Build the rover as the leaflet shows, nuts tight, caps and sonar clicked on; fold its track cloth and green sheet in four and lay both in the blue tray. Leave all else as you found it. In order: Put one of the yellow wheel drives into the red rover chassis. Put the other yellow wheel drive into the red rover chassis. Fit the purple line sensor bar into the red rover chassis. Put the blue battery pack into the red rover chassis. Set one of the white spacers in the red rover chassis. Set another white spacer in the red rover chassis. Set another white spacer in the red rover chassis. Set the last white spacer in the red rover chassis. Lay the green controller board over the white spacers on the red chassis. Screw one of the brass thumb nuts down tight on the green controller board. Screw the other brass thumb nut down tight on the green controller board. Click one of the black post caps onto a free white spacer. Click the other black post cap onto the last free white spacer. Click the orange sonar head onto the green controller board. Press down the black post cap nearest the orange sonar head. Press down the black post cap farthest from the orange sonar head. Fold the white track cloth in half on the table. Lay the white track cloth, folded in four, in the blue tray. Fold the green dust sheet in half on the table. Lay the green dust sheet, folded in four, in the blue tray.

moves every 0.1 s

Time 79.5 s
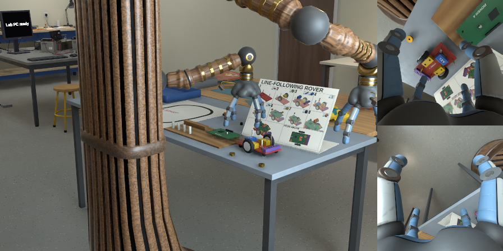C515 R656622666500600500436500577195t500390679i609500679m500609679r391500679e584521597 L561635770500600500441500581148t500587685i612500678m500419685r388500678e461587750

Lt500522494m500471494
Lm500486496
Lt500506497
Lt500495499i497500500m500500499r503500500
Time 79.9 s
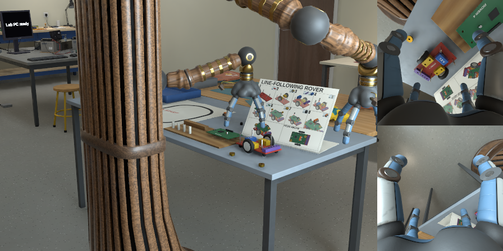C515 R656622666500600500436500577195t500390679i609500679m500609679r391500679e584521597 L561635770500600500441500581195t500609679i610500679m500392679r390500679e461587750

L495499502t500486500i492500500m500507499r508500500
L492499505500498500500i488500500m500511500r512500500
L488500507500497500500t500492500i489500500m500511500r511500500
L485500509500496500500t500496500i489500500m500511500r511500500
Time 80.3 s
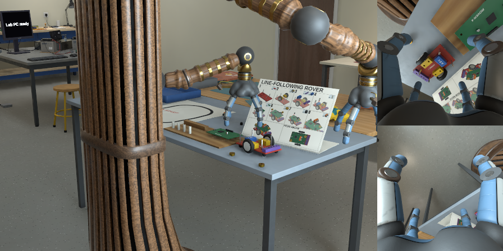C515 R656622666500600500436500577195t500390679i609500679m500609679r391500679e584521597 L559635772500600500439500579173t500595679i597500679m500402679r403500679e458588752

L484500510499496500500t500497500i489500500m500511500r511500500
L485500509499496500500t500496500i489500500m500511500r511500500
L485500509500496500500t500494500i489500500m500511500r511500500
L485500510500496501500t500493500i489500500m500511500r511500500
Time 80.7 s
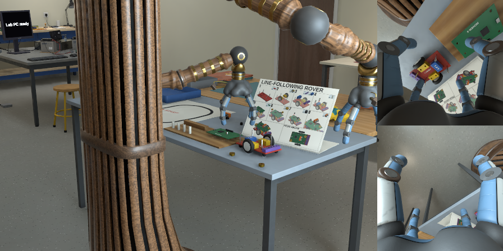C515 R656622666500600500436500577195t500390679i609500679m500609679r391500679e584521597 L552635776500600500434500575154t500589679i584500679m500416679r416500679e452590758

L485500510500496501500t500492500i489500500m500511500r511500500
L485500510500496500500t500492500i489500500m500511500r512500500
L485500510500496500500t500492500i489500500m500511500r512500500
L485500510500496500500t500491500i488500500m500512500r512500500
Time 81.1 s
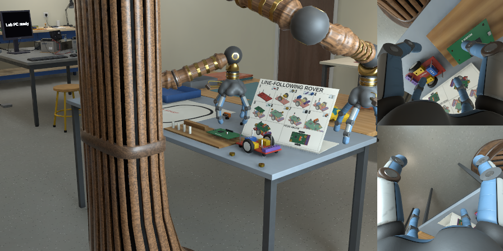C515 R656622666500600500436500577195t500390679i609500679m500609679r391500679e584521597 L546636780500600500429499571130t500579679i571500679m500429679r430500679e447591763

L485500510499496500500t500491500i488500500m500512500r512500500
L485500510499496500500t500491500i488500500m500512500r512500500
L485500510500496500500t500489500i487500500m500512500r512500500
L485500510500496500500t500488500i487500500m500513500r513500500
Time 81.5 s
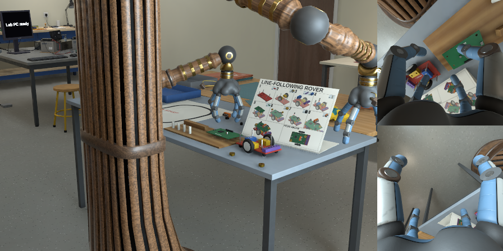C515 R656622666500600500436500577195t500390679i609500679m500609679r391500679e584521597 L540636785500600500425500566104t500567679i556500679m500444679r444500679e440591769

L485500511500496500500t500488500i487500500m500513500r513500500
L486500511500496500500t500487500i487500500m500513500r513500500
L486501510499496500500t500487500i487500500m500513500r513500500e489499512
L485501510500496500500t500487499i487500499m500513499r513500499e489499513
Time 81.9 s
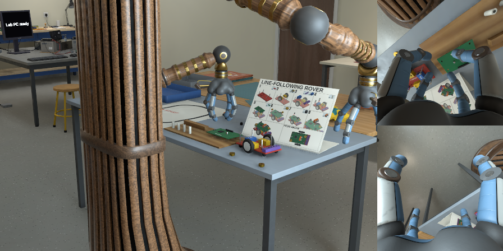C515 R656622666500600500436500577195t500390679i609500679m500609679r391500679e584521597 L534636790500600500421500561071t500550679i540500680m500459679r460500679e434591775

L486500510500496500500t500487499i486500499m500513499r513500499e489499511
L486500512500496500500t500487500i488500500m500512500r511500500
L486501511499496500500t500488500i495500500m500505500r505500500
L485501511499496500500t500488500i496500500m500505500r504500500
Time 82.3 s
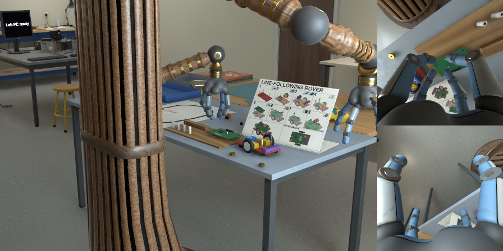C515 R656622666500600500436500577195t500390679i609500679m500609679r391500679e584521597 L529637794500600500417500556042t500534679i527500679m500473679r473500679e428590780

L485500511500496500500t500499499i495500498m500504498r504500498
L486500511500496500500t500497498i490500496m500511496r510500496
L486501511500496500500t500496500i499500500m500501500r501500500
L486501511500495500500t500496499i497500499m500503499r502500499
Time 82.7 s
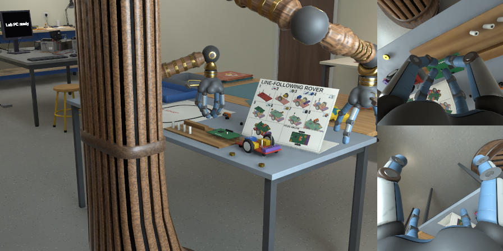C515 R656622666500600500436500577195t500390679i609500679m500609679r391500679e584521597 L523637799500600500414500551028t500528678i520500677m500480677r479500677e422589784

L486501512500494500500t500493497i493500496m500507496r507500496
L485501512500494500500t500499501i504500502m500497502r497500502
L484501513500493500500t500499500i499500500m500501500r501500500
L484501514500493500500t500497499i495500498m500505498r505500498e489497506
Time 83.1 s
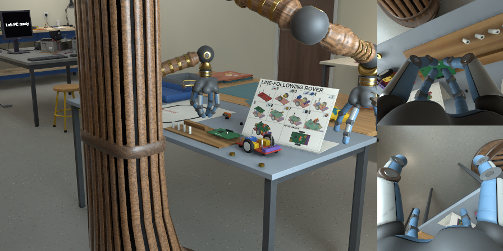C515 R656622666500600500436500577195t500390679i609500679m500609679r391500679e584521597 L517638805500600500409500542025t500524678i521500677m500480677r479500677e416588786

L484502513500494500500t500501501i502500501m500497501r498500501e489497506
L484502513500494500500i507500503m500494503r494500503e489497504
L484502514500493500500i508500503e490497502
L484503514500493500500e491497501
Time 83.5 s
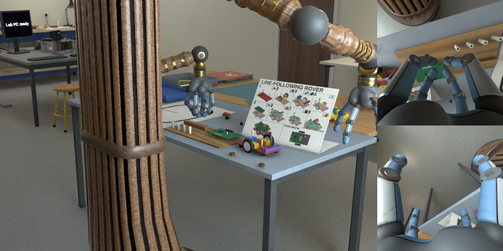C515 R656622666500600500436500577195t500390679i609500679m500609679r391500679e584521597 L510639811500600500405500532028t500525679i523500679m500477679r477500678e410586789

L485503513500494500500e491498501
L486503512500493500500m500499500e492498501
L487503512500493500500
L488504511500494500500
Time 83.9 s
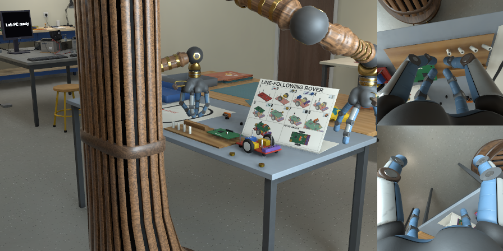C515 R656622666500600500436500577195t500390679i609500679m500609679r391500679e584521597 L505640817500600500402500522030t500525679i524500679m500476679r475500679e405585789

L489505510500494500500
L490505508500493500500
L491505507500493500500
L493506506500494500500
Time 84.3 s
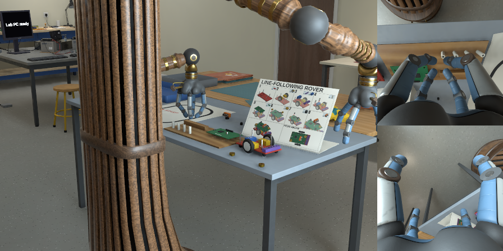C515 R656622666500600500436500577195t500390679i609500679m500609679r391500679e584521597 L501643820500600500401500512030t500525679i524500679m500475679r475500679e403585788

L495510504
L496513503
L496512503
L498509502
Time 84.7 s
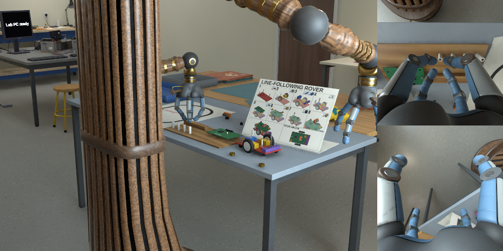C515 R656622666500600500436500577195t500390679i609500679m500609679r391500679e584521597 L499648822500600500400500509030t500525679i524500679m500475679r475500679e402585788

L498505500
hold
hold
hold
L499500500
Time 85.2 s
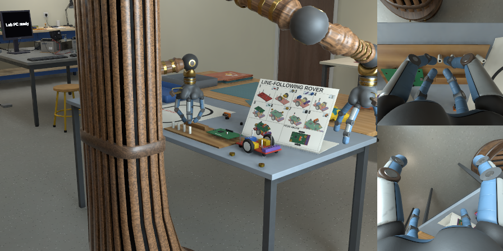C515 R656622666500600500436500577195t500390679i609500679m500609679r391500679e584521597 L499649822500600500400500509030t500525679i524500679m500475679r475500679e401584788

hold
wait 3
L499503500t500498500i498500500m500502500r502500500
L499507500t500498499i497500499m500504498r504500498
L499510500t500494497i492500496m500509496r509500496
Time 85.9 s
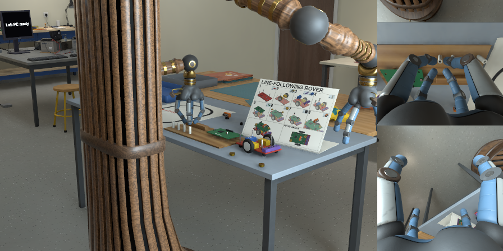C515 R656622666500600500436500577195t500390679i609500679m500609679r391500679e584521597 L499651822500600500400500509027t500524679i523500678m500477679r477500679e401585787

L498513500t500499499i499500499m500502499r502500499
L498515500501499499500t500498499i496500498m500504498r504500498e498498502
L498514499t500496498i494500497m500506497r506500497e498498502
L499511499t500494498i491500496m500508496r508500496e500500501
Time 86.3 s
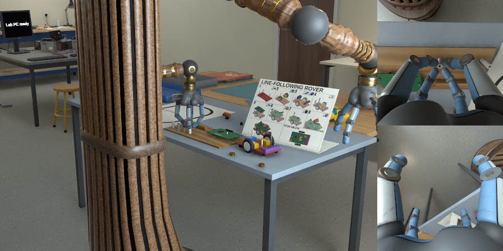C515 R656622666500600500436500577195t500390679i609500679m500609679r391500679e584521597 L499657822500600500400500509017t500520676i518500676m500483676r483500676e401584788

L499508500i494500497
Lt500498500i497500499m500503499
Lt500507504i509500505m500489506r490500505
Lt500508504i511500506m500487506r488500506
